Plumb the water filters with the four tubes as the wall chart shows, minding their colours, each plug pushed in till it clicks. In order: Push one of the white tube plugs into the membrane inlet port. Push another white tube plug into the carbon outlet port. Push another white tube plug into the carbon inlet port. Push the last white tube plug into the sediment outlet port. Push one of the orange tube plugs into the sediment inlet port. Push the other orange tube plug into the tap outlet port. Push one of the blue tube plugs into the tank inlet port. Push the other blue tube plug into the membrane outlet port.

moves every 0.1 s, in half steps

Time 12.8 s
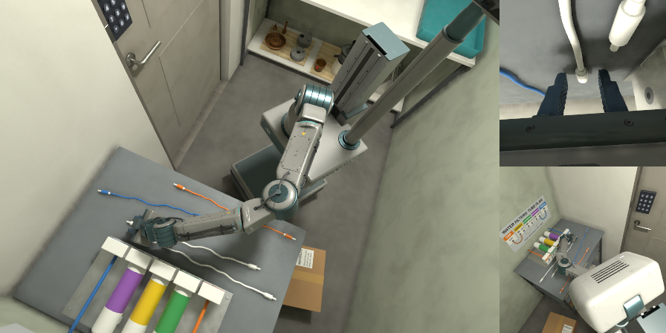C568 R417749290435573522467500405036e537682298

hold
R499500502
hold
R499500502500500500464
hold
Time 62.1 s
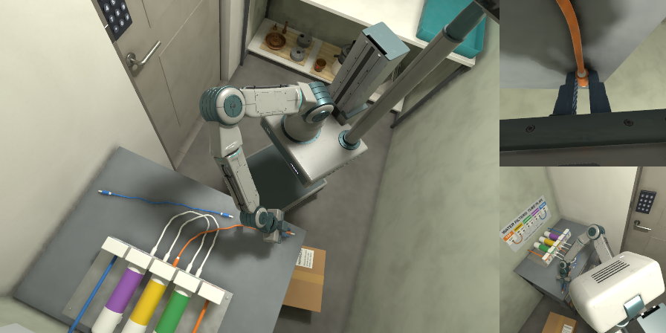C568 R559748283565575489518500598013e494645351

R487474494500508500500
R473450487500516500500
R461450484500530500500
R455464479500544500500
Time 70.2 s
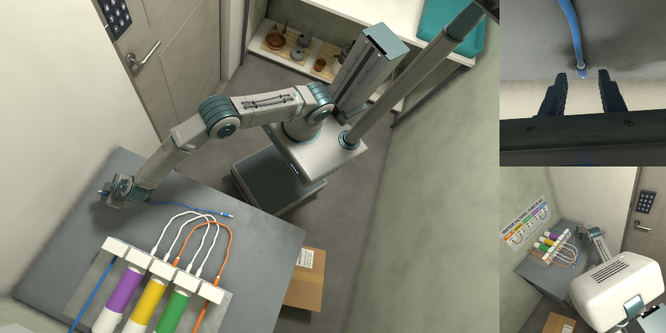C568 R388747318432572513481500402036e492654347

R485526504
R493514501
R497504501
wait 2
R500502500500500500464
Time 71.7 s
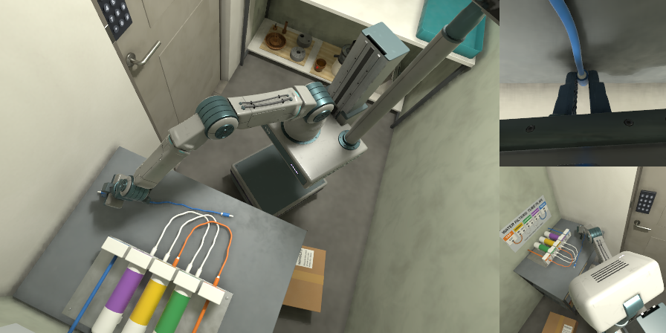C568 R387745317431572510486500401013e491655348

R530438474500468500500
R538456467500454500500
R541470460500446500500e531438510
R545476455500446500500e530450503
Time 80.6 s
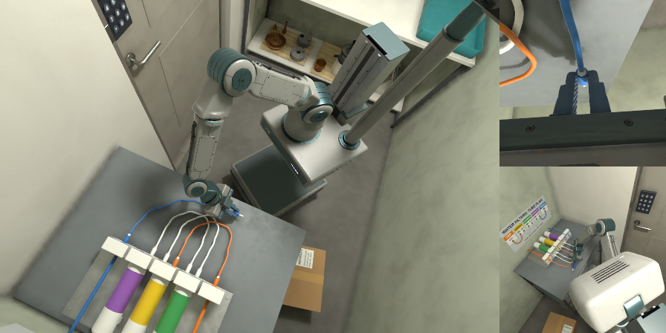C568 R508740299559577475539500592012e499629365

R438462491500546500500
R427474490500552500500
R422478488499554502500
R415484484499554502500
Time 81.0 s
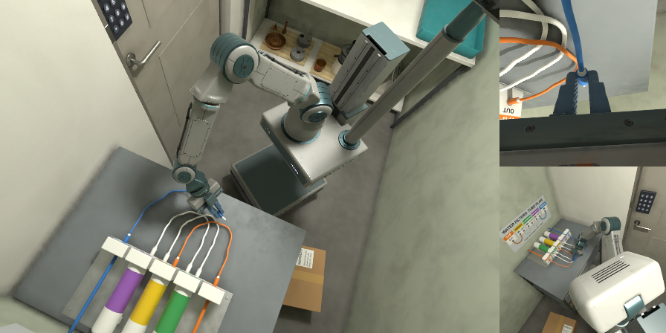C568 R492735296545577454571500570012e501625372

R409488482500554500500e502496510
R404490479500554500500e499502502
R401494476499554502500e496506498
R399498475499554502500
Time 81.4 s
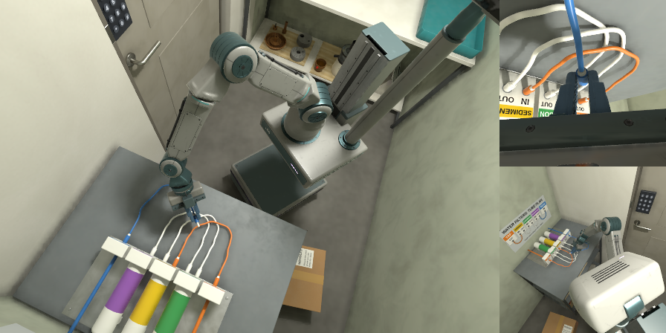C568 R471733291524577441593499536012e500625373

R400500473499554502500
R405504471499554502500
R408508470499554502500
R413510468499554502500
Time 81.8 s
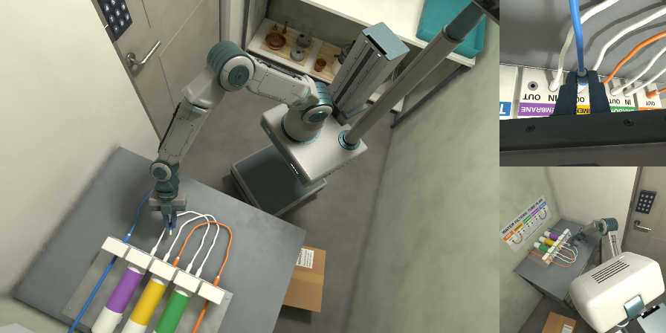C568 R450734285498577436600500497012e499629369

R420512467499554502500
R432514466499550502500
R441518466499544502500
R455520468500530500500
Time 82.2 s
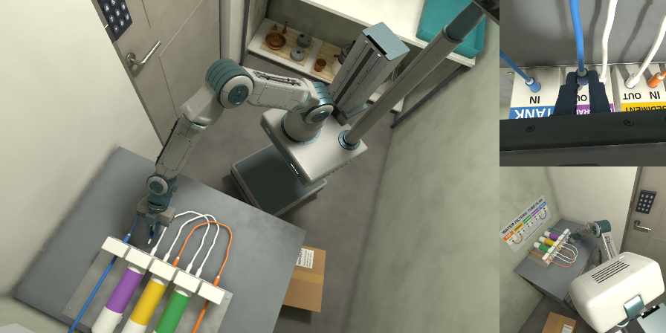C568 R436738277477577441593500463012e498633359

R470518475500514500500
R487512485
R495504496501502503500
hold
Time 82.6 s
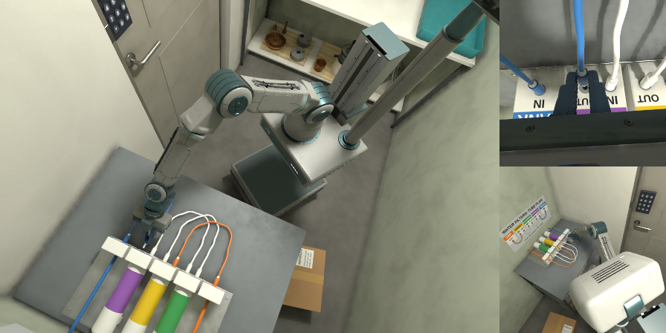C568 R433740275474577442591501459012e498636354

R500500500500500500500
R500500500
hold
hold
R499500493
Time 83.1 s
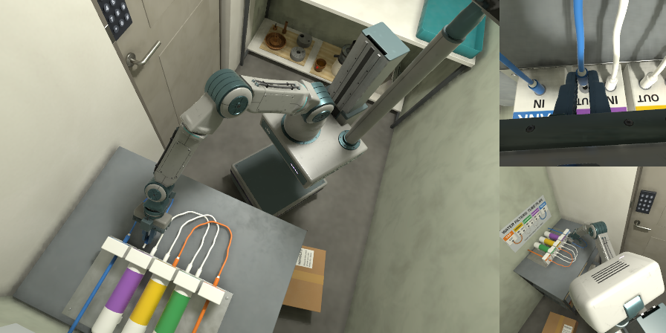C568 R433740275474577442591500459012e498636354

R497500488
R496500485501500498500
R495500487
R493498486
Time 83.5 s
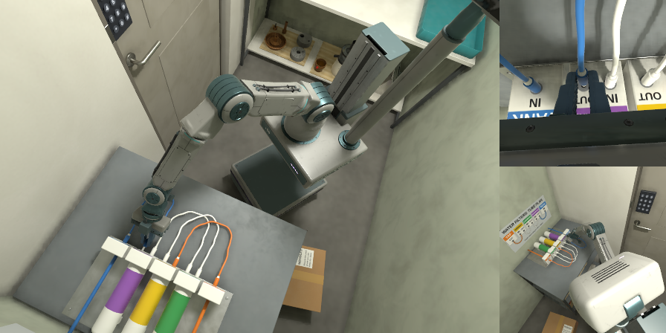C568 R433740272475578442591500459012e499638351

R492498483
R491498481
R489498477
R489498477
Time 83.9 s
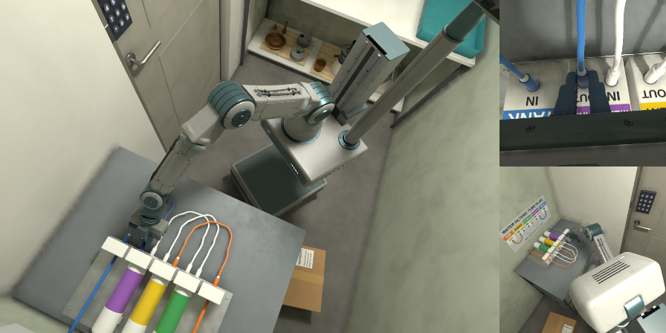C568 R431740270475579443591499459013e500639347

R486498474496500503500
R489500477
R493500481
R497500492
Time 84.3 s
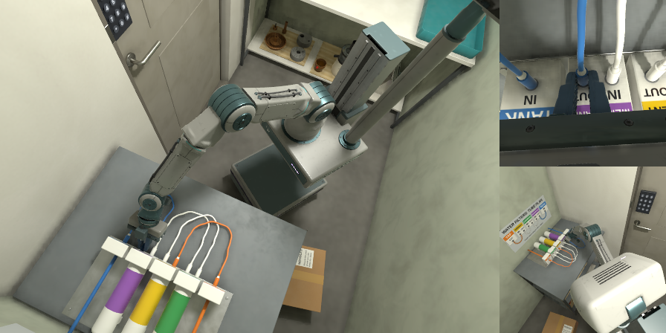C568 R431740269475579443591499460013e500640345

R503500504
R502500505
hold
R503500504
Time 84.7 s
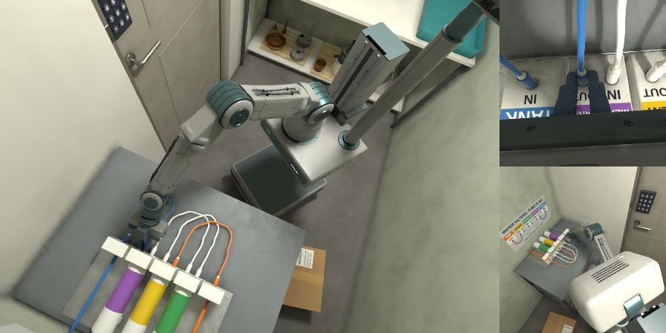C568 R431740269474577442591500459013e499640348

hold
hold
R501500503
R500500500501500498515
hold
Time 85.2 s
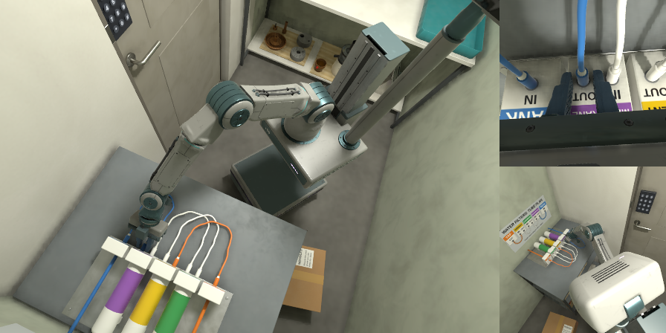C568 R431740269474577442591500459028e499640348

hold
R502498501
R504494502
R507476512
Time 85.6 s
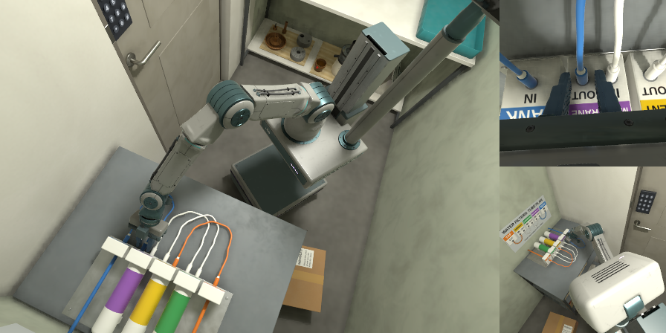C568 R431740269475578442591500459028e499639348

R511454527
R515432538e530440525
R519422540500500500513e538434527
R519420540e542436528
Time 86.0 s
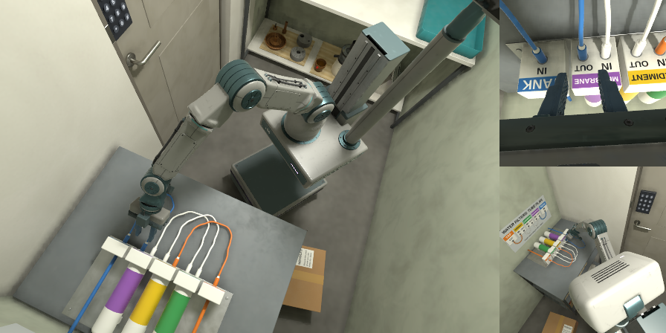C568 R435724277474577442591500459041e505627353

R518424542500500500519e543442527
R517430539
R516436532500498500513
R511446527
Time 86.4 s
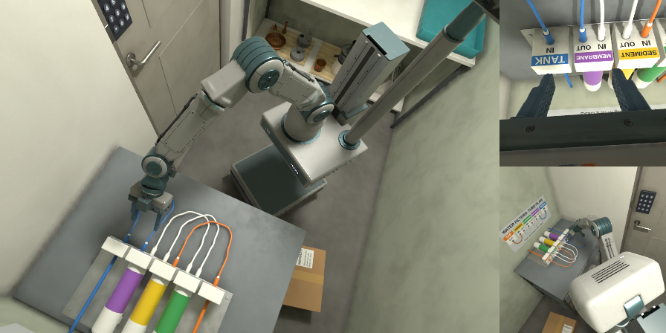C568 R438709285474577442591500460067e514616359

R508456521501500498500
R506476511
hold
R500500500
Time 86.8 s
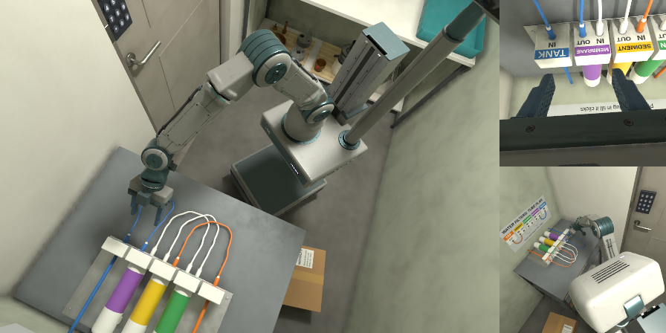C568 R439705287475577442591500459067e517612361

hold
hold
hold
hold
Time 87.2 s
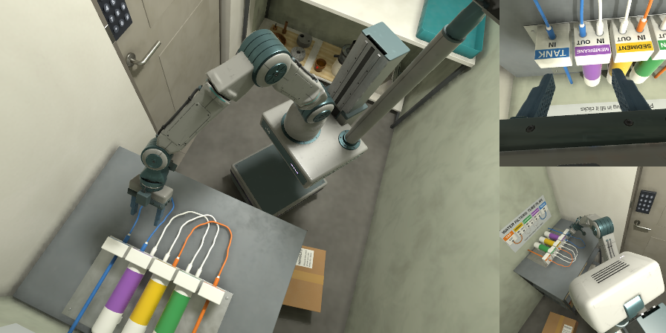C568 R439705287475577442591499459067e517612361

hold
hold
hold
hold
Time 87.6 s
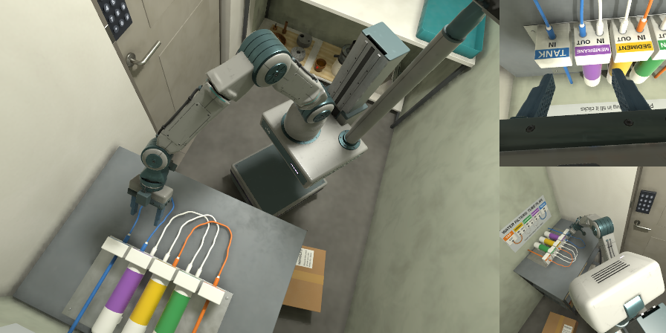C568 R439705287475577442591499459067e517612361

done
